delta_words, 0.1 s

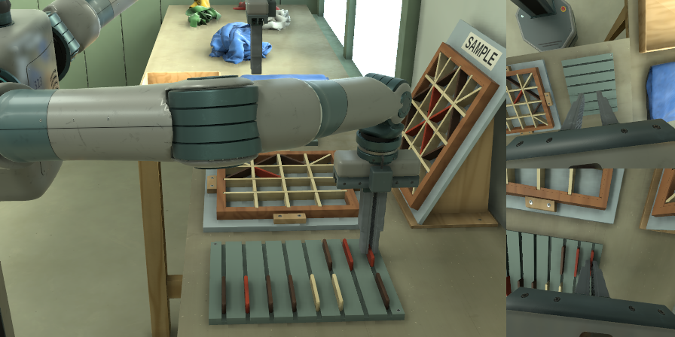R 198 580 916, 0 100 0, 100 0 5, 5. L 9 446 1500, 0 100 0, -4 0 100, 30. Camera 602, 0 43 90, 100 0 0

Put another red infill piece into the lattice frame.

R left 4 up 24 away 12 cw 2 close 5 L right 0
